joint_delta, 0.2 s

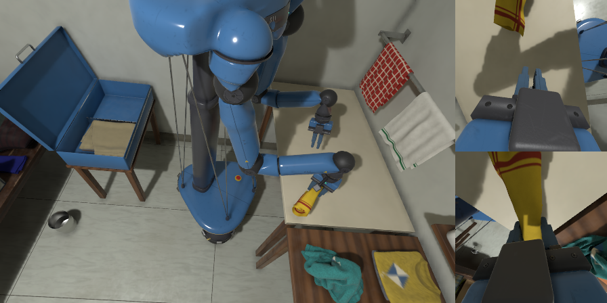R joints -19 11 103 0 -114 -59, 465 -79 377, 0 0 -100, 98 -21 0, 38. L joints -1 -11 130 20 -103 -84, 399 133 409, 24 -34 -91, -97 1 -26, 14. Torso joints 691. Base. Camera 244 -666 1215, -19 55 -81, 89 45 10

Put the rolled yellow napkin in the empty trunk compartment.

R500500500500499500496 B497498485
